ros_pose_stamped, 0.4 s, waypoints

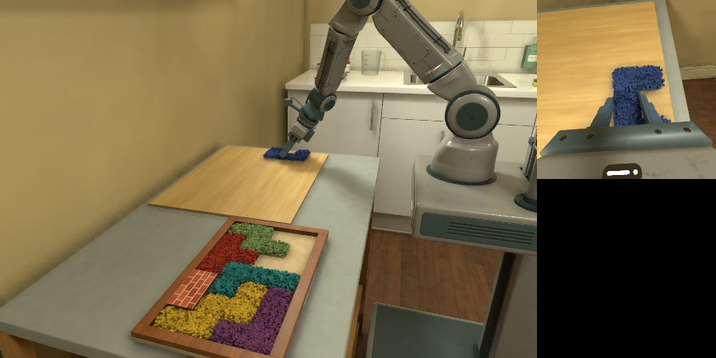R 585 -181 37, 55 1 -83, 2 -100 0, 47. Base. Camera 222 1031 469, 31 -87 -39, -95 -32 -2
pose: {position: {x: 0.5848, y: -0.1814, z: 0.0370}, orientation: {x: -0.958, y: -0.011, z: -0.287, w: 0.002}}
gripper: {position: 0.0472}
base: {forward: 0.0000, left: 0.0000, turn_left: 0.000}

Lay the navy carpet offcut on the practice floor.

pose: {position: {x: 0.5663, y: -0.1275, z: 0.0885}, orientation: {x: -0.954, y: -0.085, z: -0.287, w: 0.024}}
gripper: {position: 0.0373}
base: {forward: 0.0001, left: 0.0000, turn_left: 0.000}
